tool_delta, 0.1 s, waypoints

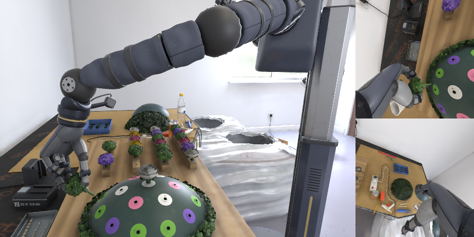R 160 -133 1440, 0 100 0, -93 0 37, 96, tips 15 -12 123, 21 106 124, 4 106 125, -13 107 122, -28 104 102. L -229 274 480, 33 86 -39, 82 -46 -34, 37, tips 15 -19 124, 24 -71 125, 6 -72 125, -10 -43 56, -22 -42 51. Base. Camera 471, 0 24 97, 100 -1 0

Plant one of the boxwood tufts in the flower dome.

R499500501 L486508520500500500485t500489498i499505499m500506498r500500500l501500500
